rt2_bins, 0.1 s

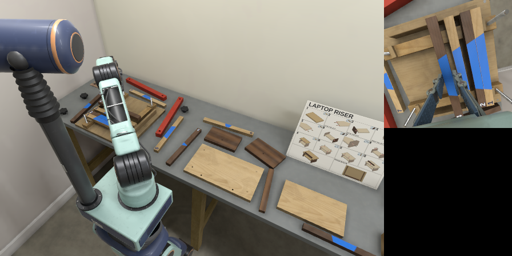R 460 491 91, 0 0 -100, -100 1 0, 25. Base. Camera -328 -409 991, 64 34 -68, 48 -88 2

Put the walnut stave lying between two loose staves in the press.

0 128 128 123 128 128 128 227 128 128 128
